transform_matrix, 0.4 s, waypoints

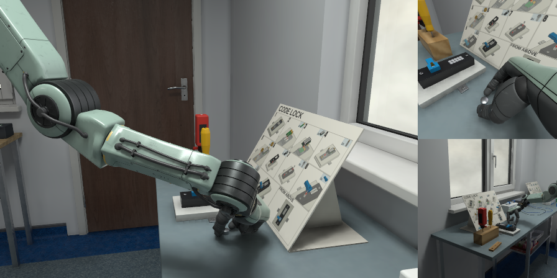R 559 -233 18, -11 54 -84, 98 20 0, 13, tips 20 31 148, 21 76 150, 8 52 86, -13 48 77. Base. Camera 193 -800 398, 47 85 -24, 87 -49 -1
matrix: -0.164 0.980 -0.111 0.559 0.820 0.198 0.537 -0.233 0.548 -0.003 -0.836 0.018; gripper: 0.013; thumb: 0.020 0.031 0.148; index: 0.021 0.076 0.150; middle: 0.008 0.052 0.086; ring: -0.013 0.048 0.077
base: 0.000 0.000 0.000

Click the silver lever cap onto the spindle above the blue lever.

matrix: -0.165 0.980 -0.109 0.559 0.820 0.198 0.537 -0.233 0.548 0.000 -0.836 0.038; gripper: 0.015; thumb: 0.019 0.032 0.149; index: 0.020 0.081 0.150; middle: 0.008 0.052 0.089; ring: -0.013 0.048 0.080
base: 0.000 0.000 -0.001
